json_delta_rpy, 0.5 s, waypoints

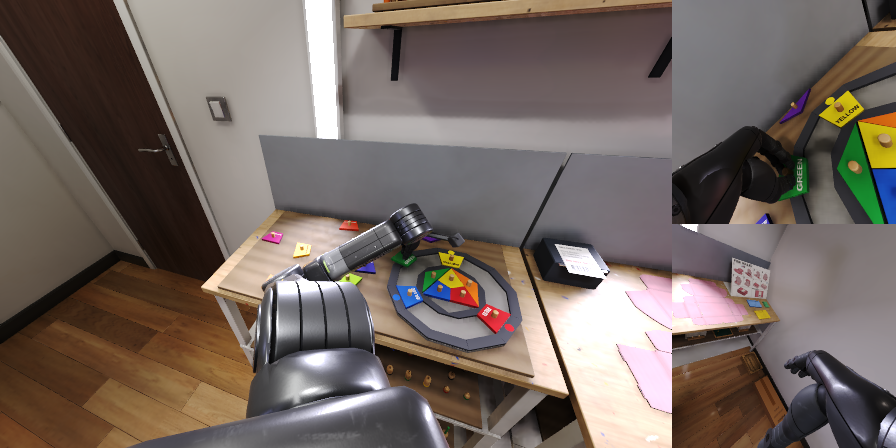R 312 -386 552, 0 0 -100, 100 0 0, 96, tips 15 -12 123, 21 106 124, 4 106 125, -13 107 122, -28 104 102. L 313 588 66, -6 11 -99, -53 -84 -6, 4, tips 15 -36 125, 24 -55 126, 6 -56 126, -10 -40 63, -21 -39 57. Base. Head 79 36. Camera 33 87 582, 12 80 -59, 98 -19 -5

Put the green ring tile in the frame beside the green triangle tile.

{"right": {"position": {"x": 0.3, "y": 0.0, "z": -0.3}}, "left": {"position": {"x": 13.3, "y": -13.6, "z": -0.7}, "rotation": {"roll": 0.5, "pitch": -0.3, "yaw": -1.5}, "grip": 0.00, "thumb": {"thumb_x": 0.0, "thumb_y": -5.0, "thumb_z": -1.4}, "index": {"index_x": 0.2, "index_y": 0.8, "index_z": -0.9}, "middle": {"middle_x": -0.3, "middle_y": 2.6, "middle_z": -1.4}, "ring": {"ring_x": -0.1, "ring_y": -0.2, "ring_z": 0.7}, "little": {"little_x": 0.5, "little_y": 0.0, "little_z": 0.6}}, "base": {"forward": 0.0, "left": -0.1, "turn_left": 0.0}}
